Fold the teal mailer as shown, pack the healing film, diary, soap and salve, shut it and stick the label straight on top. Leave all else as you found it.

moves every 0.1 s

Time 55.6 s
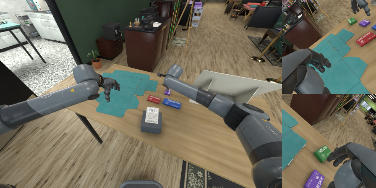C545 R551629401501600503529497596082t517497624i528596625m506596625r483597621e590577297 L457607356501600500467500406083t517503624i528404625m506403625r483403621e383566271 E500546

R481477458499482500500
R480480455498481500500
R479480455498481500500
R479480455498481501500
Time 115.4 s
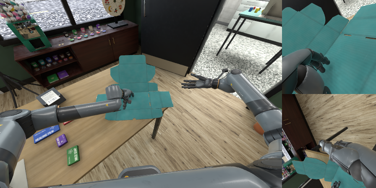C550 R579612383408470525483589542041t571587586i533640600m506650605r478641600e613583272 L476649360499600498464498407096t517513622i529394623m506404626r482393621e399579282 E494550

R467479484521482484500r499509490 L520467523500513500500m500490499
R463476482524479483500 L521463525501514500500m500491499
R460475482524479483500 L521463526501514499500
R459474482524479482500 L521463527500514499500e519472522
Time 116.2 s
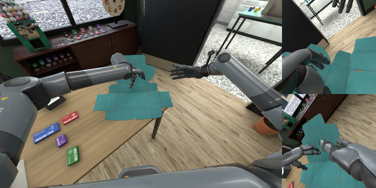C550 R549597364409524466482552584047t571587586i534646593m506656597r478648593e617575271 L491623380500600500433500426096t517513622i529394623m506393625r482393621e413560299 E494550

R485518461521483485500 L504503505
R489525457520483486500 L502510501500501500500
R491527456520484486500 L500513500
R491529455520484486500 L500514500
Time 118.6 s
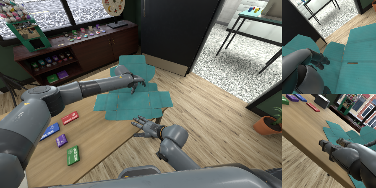C550 R507651299490599504426490567047t571587586i534646593m506656597r478648593e588610215 L492642383500600500431500428096t517513622i529394623m506393625r482393621e421570299 E494550

R481526493505497497500 L500511508499500501500
R488524502 L500512511498500502500
R492520511 L500511512498500503500
R495514517 L500509510498500503500
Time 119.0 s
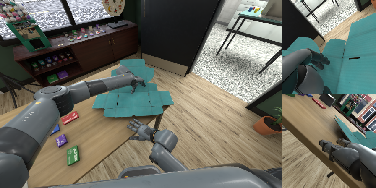C550 R502661301492599507425490565047t571587586i534646593m506656597r478648593e583613216 L492647387497600497431496428096t517513622i529394623m506393625r482393621e427571301 E494550

R497507522 L500506506
R498502523 L500503502
R499500520501499500500
R499500515
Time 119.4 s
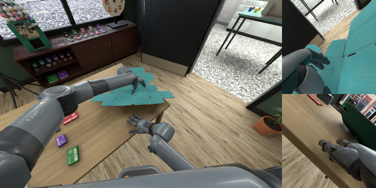C550 R501662310492599507425489565047t571587586i534646593m506656597r478648593e582616225 L492649388497600496431495428096t517513622i529394623m506393625r482393621e431572301 E494550

R500500507500500500500
L500500500
hold
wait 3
R500500499
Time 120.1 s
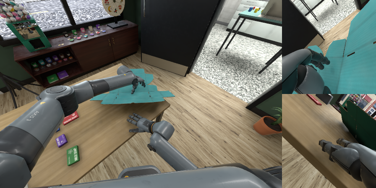C550 R501662311492599507425489565047t571587586i534646593m506656597r478648593e582617226 L492649388496600496431495428096t517513622i529394623m506393625r482393621e431572301 E494550

R500500498
hold
hold
hold
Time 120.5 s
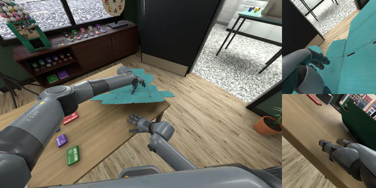C550 R501662311492599507425489565047t571587586i534646593m506656597r478648593e582617226 L492649388496600496431495428096t517513622i529394623m506393625r482393621e431572301 E494550

L499501499503500497500
L498502498506500494500
L496503496510500490500
L496503495513500487500
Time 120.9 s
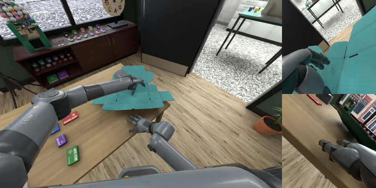C550 R501662311492599507425489565047t571587586i534646593m506656597r478648593e582617226 L491649387504600505431507428096t517513622i529394623m506393625r482393621e424574298 E494550

L497504494514500484500
R500499500 L498504494515501483500
R500497501 L497506494515501485500
R500495503 L496510494514500486500
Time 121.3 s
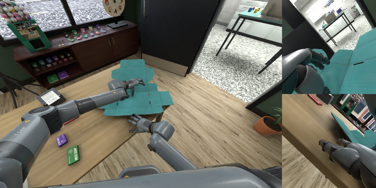C550 R501662311492599507425490565047t571587586i534646593m506656597r478647595e582617227 L491648387525593527435537433096t515516621i529394623m506393625r482393621e415585290 E494550

R499489508 L496514496510500488500t502496501
R499484514r500502497e496503508 L497517498507500492500t503495502
R499481521r500503495 L499516500505500495500
R499482526r499505493 Lt503494502
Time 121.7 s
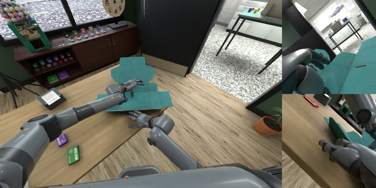C550 R500657316492599506425490565047t571587586i534646593m506656597r478643599e581618232 L490648386534587536439549438096t516515621i529394623m506393625r482393621e413591285 E494550

R498488532r499507491 Lt503494502
R498495535r499508490
R498502534r499509489 Lt503494502
R499509531r499508489 Lt503493502
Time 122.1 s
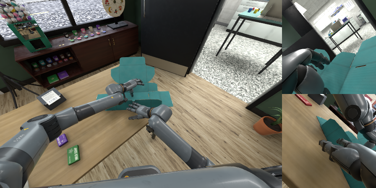C550 R499654328492599507424489565047t571587586i534646593m506656597r478648593e578620244 L490648386533587536439549438096t516515621i529394623m506393625r482393621e413591285 E494550

R499514527 Lt503493503
R499516521 Lt504493503
R500512515r500500499
R501508510r500499502 Lt504493502
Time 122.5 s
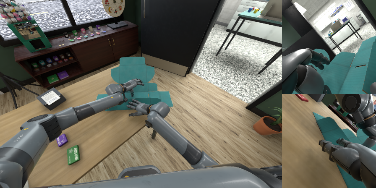C550 R498658336491599509424487564047t571587586i534646593m506656597r477652587e576620249 L489648386533587536439549438096t516513621i529394623m506393625r482393621e413591285 E494550

R503503503r500498503
R504498496r500497505
R507491487r500496506 L502513501501499497500t504494503
R510484479r501496507
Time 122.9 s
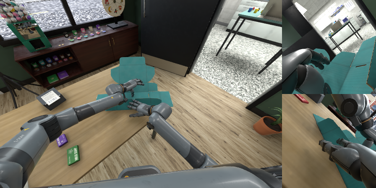C550 R500655333491599509425487564047t571587586i534646593m506656597r477651589e578620246 L490648386534587536439549438096t517514621i529394623m506393625r482393621e413591284 E494550

R515480474r500496506 Lt504493503
R520478474r500497504 Lt504492503
R526477481498502499500r500498502
R531477491497504498500
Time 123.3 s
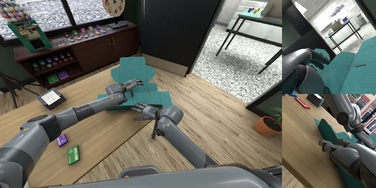C550 R508645323492599508425488565047t571587586i534646593m506656597r478646595e586617237 L490648386533587535439549437096t516513622i529394623m506393625r482393621e413591285 E494550

R535476505496505497500r500501498
R537475517495507497500r500502498e509497511
R537474525495508497500r500502498 Lt505492502
R537474527495508496500
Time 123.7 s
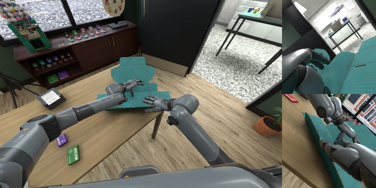C550 R526632329497600503433496574047t571587586i534646593m506656597r478648593e591614240 L489648386533587535439548437096t516514621i529394623m506393625r482393621e413591285 E494550

R536474527496508496500
R534476526496508496500
R527482522497506497500 Lt505491503
R519488516498504498500
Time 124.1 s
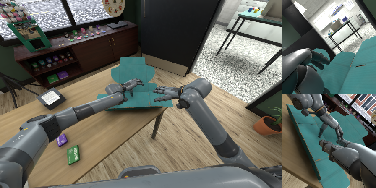C550 R539622338501600498441502580047t571587586i534646593m506656597r478648593e593612250 L489648386533588535439548437096t517514621i529394623m506393625r482393621e413591285 E494550

R510494510
L503515501t505490503
hold
R501502502
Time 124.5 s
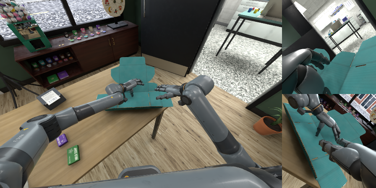C550 R540621339502600498441503581047t571587586i534646593m506656597r478648593e594612253 L489648386533588535439548437096t517513622i529394623m506393625r482393621e413591285 E494550

hold
Rt504490506i499495506m500498503
R500502503t502461524i498485517m500487514r501494507 Lt505490503
Rt480430536i496470525m500472522r502484516
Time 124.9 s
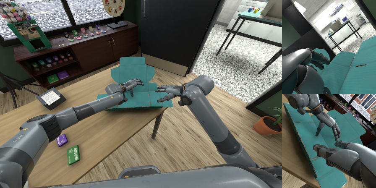C550 R540621339502600498441503581062t575563603i532636604m506648607r478643599e594612252 L489648386533588535439548437096t517513622i529394623m506393625r482393621e413591285 E494550

Rt447417528i496469522m500459522r503474520
Rt451441513i498481512m500470513r503470517
Rt465467499i499491504m500483505r502477510
Rt485486496m500492501
